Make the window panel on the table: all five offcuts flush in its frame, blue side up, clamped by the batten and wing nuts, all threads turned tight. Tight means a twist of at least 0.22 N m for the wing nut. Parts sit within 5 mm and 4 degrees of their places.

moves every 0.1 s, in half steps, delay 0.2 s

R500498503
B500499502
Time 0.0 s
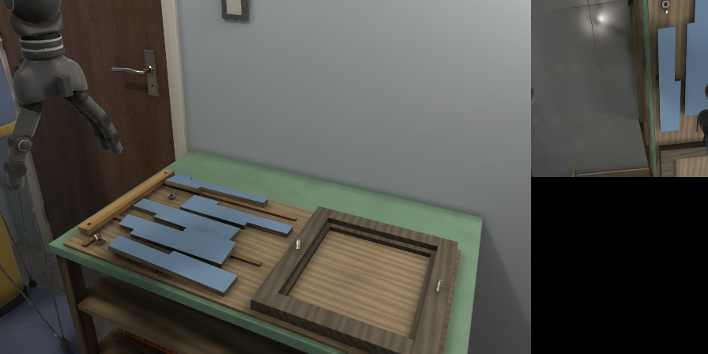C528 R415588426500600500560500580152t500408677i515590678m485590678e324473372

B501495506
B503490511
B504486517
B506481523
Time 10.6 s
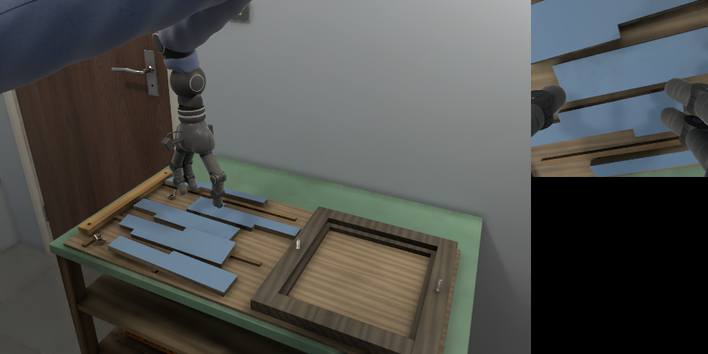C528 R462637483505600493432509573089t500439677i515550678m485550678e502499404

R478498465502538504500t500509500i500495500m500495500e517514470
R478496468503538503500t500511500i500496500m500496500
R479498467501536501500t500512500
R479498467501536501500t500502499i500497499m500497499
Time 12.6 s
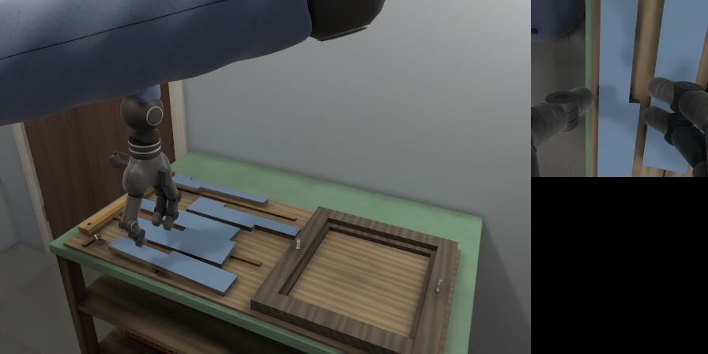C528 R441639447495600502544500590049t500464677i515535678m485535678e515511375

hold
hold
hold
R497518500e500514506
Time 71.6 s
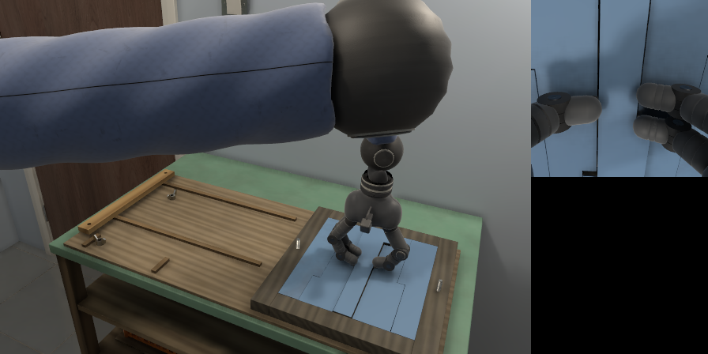C528 R555654440501600501410500544027t500473659i515523660m485523660e521524343

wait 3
Rt500504499i500497499m500497499
Rt500501500i500499500m500499500
Rt500498500i500502500m500502500
Rt500497500i500503500m500503500
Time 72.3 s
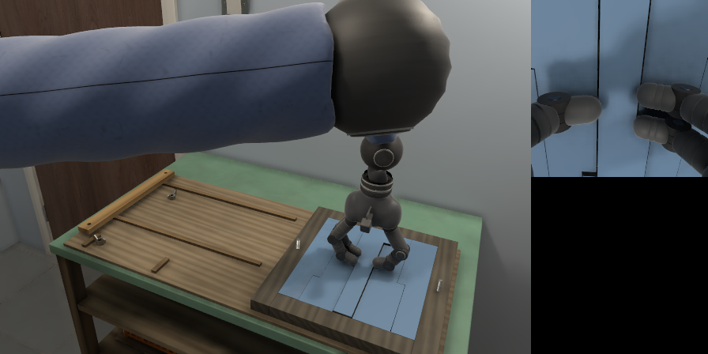C528 R555654440501600501410500544027t500473659i515523660m485523660e521524344

Ri500505500m500505500
Rt500498500
Ri500502500m500502500
hold
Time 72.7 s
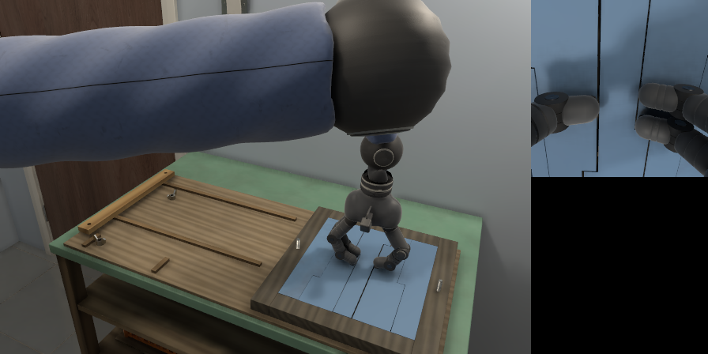C528 R555654440501600501410500544032t500471659i515526660m485526660e521524345

R497496500
R497494500t500501500
R497480500
R496458502
R486438506
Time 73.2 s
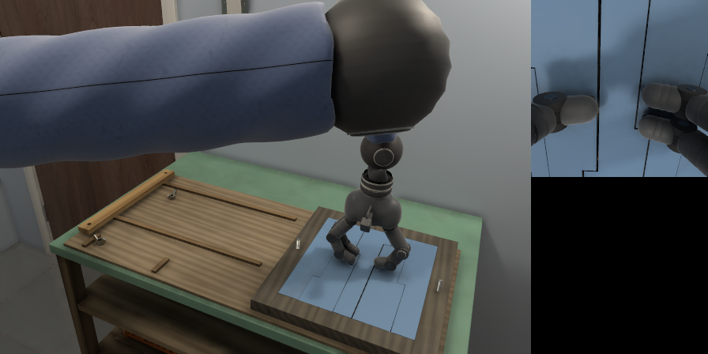C528 R555653440501600501410500544035t500471659i515528660m485528660e521524344

R465426514
R441434527e495470509
R421458538e496480521
R409480544e498490531
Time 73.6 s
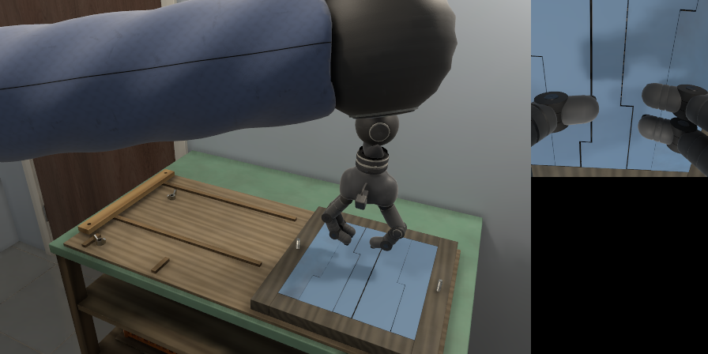C528 R550640443501600501410500544034t500471659i515528660m485528660e520519342

R405492545e500498535
R405496545e500500538
R402496546e499500545
R402496546500500503500e499502545
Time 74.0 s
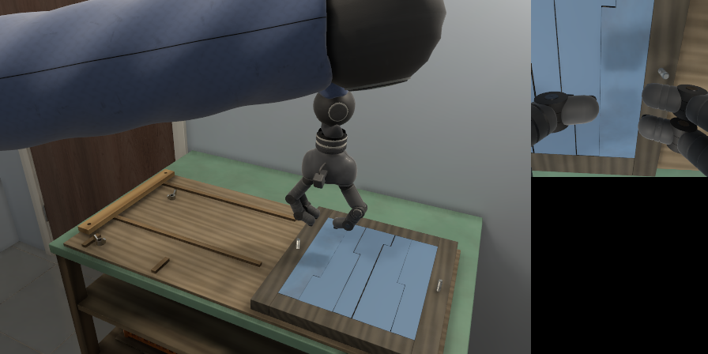C528 R531637452501600501410501544034t500471659i515528660m485528660e519515348

R402498546e497504550
R402498546e496502551
R404496547e495504555
R405496545e492504561
